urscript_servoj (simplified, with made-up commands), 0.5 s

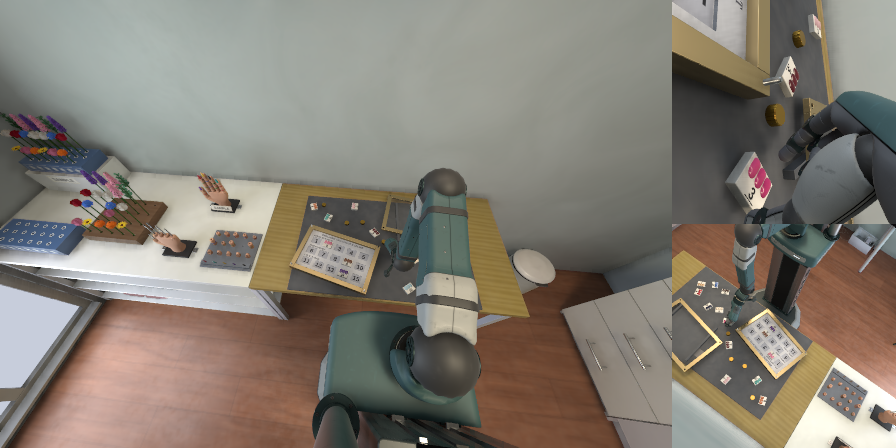R joints 4 71 117 -54 -43, 521 -43 40, 24 -43 -87, 87 49 0, 33, tips 15 14 124, 15 80 125, 6 44 74. Torso joints 807. Base. Camera 12 180 967, 56 6 -83, 11 -99 0
servoj([0.0667, 1.2395, 2.0468, -0.9467, -0.7488])
rq_move(168)
set_thumb([0.015, 0.014, 0.124])
set_index([0.015, 0.080, 0.125])
set_middle([0.006, 0.044, 0.074])
set_torso([0.807])
set_base([0.000, 0.000, 0.0000])

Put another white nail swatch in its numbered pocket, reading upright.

servoj([0.0706, 1.2693, 2.0215, -0.9490, -0.7512])
rq_move(205)
set_thumb([0.015, 0.026, 0.124])
set_index([0.015, 0.068, 0.125])
set_base([0.000, 0.000, -0.0002])
